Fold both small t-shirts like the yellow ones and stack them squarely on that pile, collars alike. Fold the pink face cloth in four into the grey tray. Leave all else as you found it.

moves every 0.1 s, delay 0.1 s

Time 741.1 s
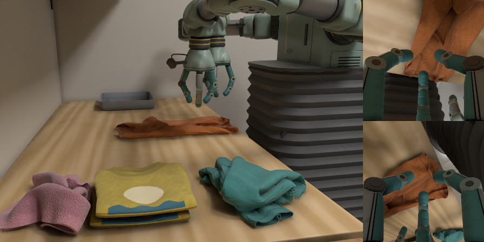C513 R531543534504599490566490425035t500475647i522513647m478513647e511489607 L513542496499600509415494553038t500528647i523487646m477487647e535473425

R500506499 L531504501501509501500i499501500m501501500
R500506499499501501500 L529504501501508501500t500499500i499500500
R500506499 L527505501501508501500t500499500i498501500
R500505500500501501500 L525506501501507500500i499500500
R500505500500501501500 L524507501501507500500
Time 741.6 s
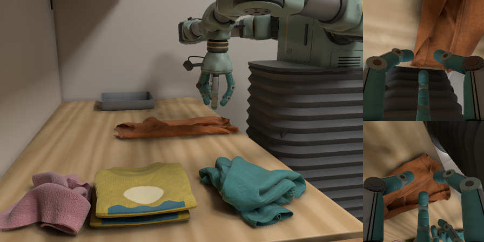C513 R530546533503599489565489425035t500475647i522513647m478513647e511492607 L525544497498599511422492563035t500526647i522487647m478487647e537474422

R501504500 L522507501500506500500
R501504499499501501500 L521508502500506501500t500499500i499501500m501501500
R501504499 L520508502500505501500i500501500m501500500
R501503500 L519508502501505501500i500501500
R501502500 L513505501i500499500
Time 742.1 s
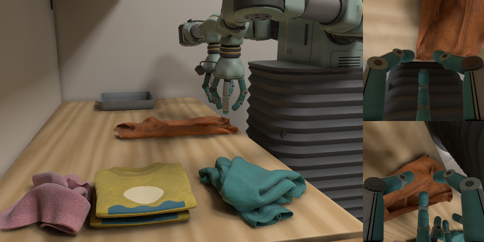C513 R530549533502599488564490424035t500475647i522513647m478513647e511495607 L534548497498599511428491569034t500525647i521488647m478488647e537476422

Li500499500
L502500500500501500500
hold
hold
hold
R502503500 L502503501
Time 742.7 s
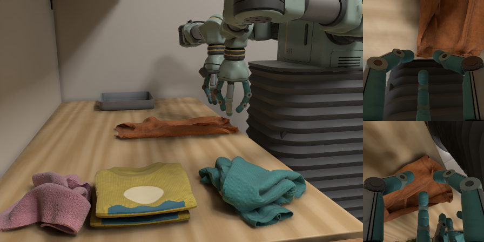C513 R530549533502599488564490424035t500475647i522513647m478513647e511495607 L536549497499599512430490571034t500525647i522487647m479487647e537478422

R502507500 L503507501
R503513500 L503513502
R503516500 L503516502
R503519500 L503519502
R503520500 L504520502
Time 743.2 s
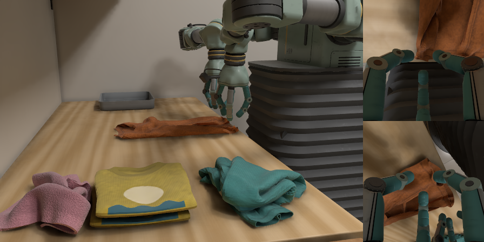C513 R530554533502599488564490424035t500475647i522513647m478513647e512499607 L537554498499599512430491571034t500525647i522487647m479487647e536480422

R503520500 L504520502
R503519500e505522501 L504519502500499501500
R503516500e505521501 L504516501
R503513500500501500500 L503513501
R503508500 L503508501
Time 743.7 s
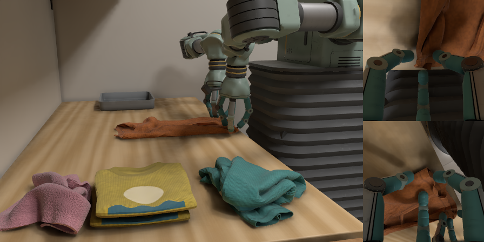C513 R531562533502599488564489424035t500475647i522513647m478512647e513507608 L538562499498599512430490570034t500525647i522487647m479487647e535487424

hold
R501500500
L501499500
Rm501500500
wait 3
L501500500
R501500500
L501501500
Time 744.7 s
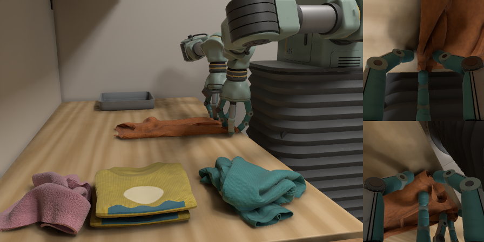C513 R531564533502599488563489423034t500475647i522513647m479512647e514509608 L538564499498599512430490570034t500525647i522487647m479487647e535489424

L501501500
R501500499 L501502500
Rt500503500i497498500m502499500 Lt500497500i498502500m502502500
Rt500510496i488493495m512493495 L501501500t500490496i488507495m512507495
R501500500t500520491i476486487m524486487 Lt500481491i476514487m524514487
